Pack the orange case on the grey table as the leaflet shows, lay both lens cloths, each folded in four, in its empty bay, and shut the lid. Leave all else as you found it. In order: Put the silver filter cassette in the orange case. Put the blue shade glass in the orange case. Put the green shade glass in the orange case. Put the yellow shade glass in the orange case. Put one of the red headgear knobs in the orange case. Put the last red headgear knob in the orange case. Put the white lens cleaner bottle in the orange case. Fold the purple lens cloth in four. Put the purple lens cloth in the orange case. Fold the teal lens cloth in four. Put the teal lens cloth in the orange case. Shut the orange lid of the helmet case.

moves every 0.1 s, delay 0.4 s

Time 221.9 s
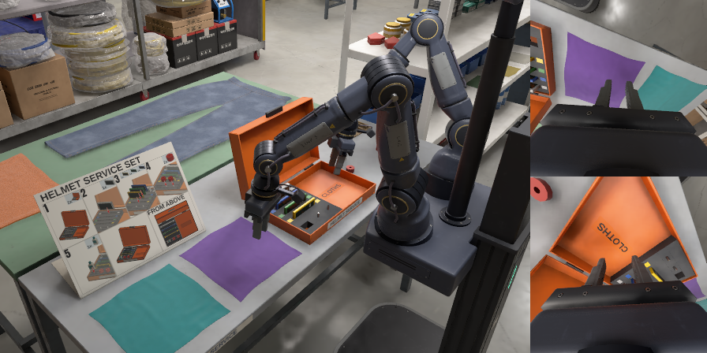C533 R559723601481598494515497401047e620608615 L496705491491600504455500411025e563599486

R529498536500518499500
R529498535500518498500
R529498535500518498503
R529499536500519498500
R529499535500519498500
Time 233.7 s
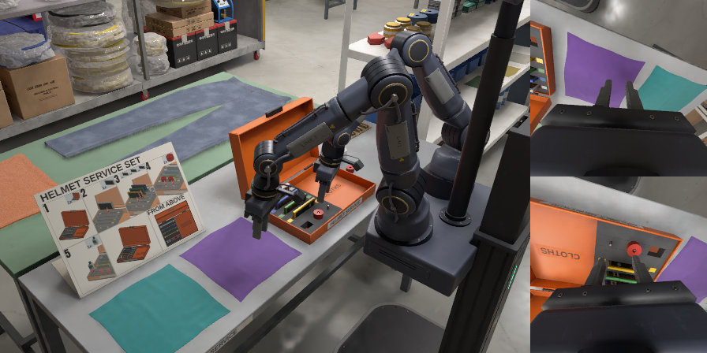C533 R546725565491599504460500408048e601611582 L496705491491599504455500411025e563598486

R526497549501505500500e522493525
R527497550500505500500e524494525
R526497550500504500500
R526497549500504500500
R527497549500505500500
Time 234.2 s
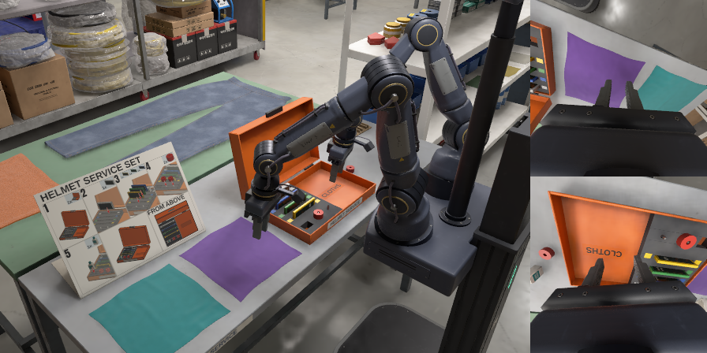C533 R561723594491599505452500412054e615605600 L496705491491599504455500411025e563599486

R526497549501504500500
R524501546501504499500
R522506542500504499500
R516513530500503500500
R508520515
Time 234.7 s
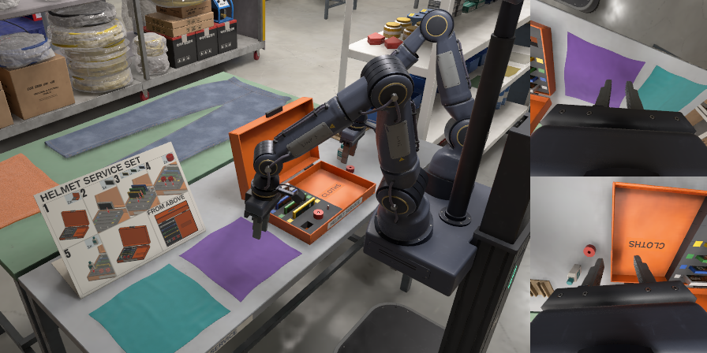C533 R573722618491600505446500416054e626603610 L496705491491600504455500411025e563598486

R502519504
R501509500
hold
hold
R501500500
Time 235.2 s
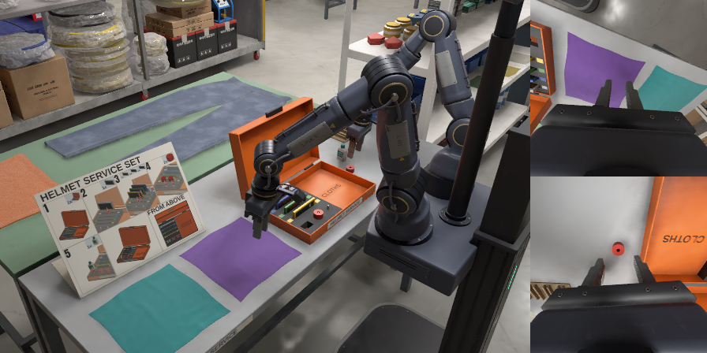C533 R580728634492600506442500418054e630606618 L496705491491599504455500411025e563598486

hold
hold
hold
R499509501500500500497
R498519502500500500492
